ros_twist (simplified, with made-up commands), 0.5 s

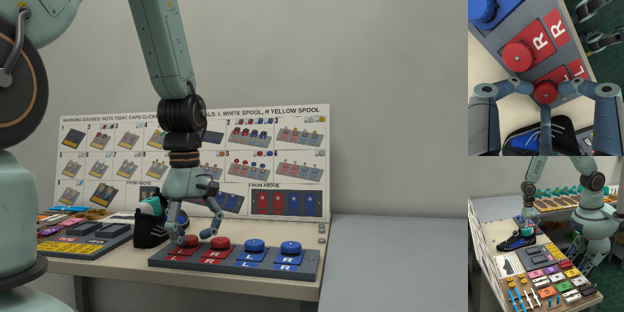R 384 -26 30, 0 0 -100, -46 89 0, 42, tips 0 -30 132, 25 14 133, -25 14 132. Base. Camera -264 -337 265, 95 31 -10, 30 -95 -4

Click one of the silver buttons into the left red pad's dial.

twist: {linear: {x: 0.145, y: 0.013, z: 0.027}, angular: {x: 0.00, y: 0.00, z: 0.03}}
gripper: {position: 0.042}
thumb: {thumb_x: 0.000, thumb_y: 0.000, thumb_z: 0.000}
index: {index_x: 0.000, index_y: 0.000, index_z: 0.000}
middle: {middle_x: 0.000, middle_y: 0.000, middle_z: 0.000}
cmd_vel: {linear: {x: 0.000, y: 0.000}, angular: {z: 0.000}}
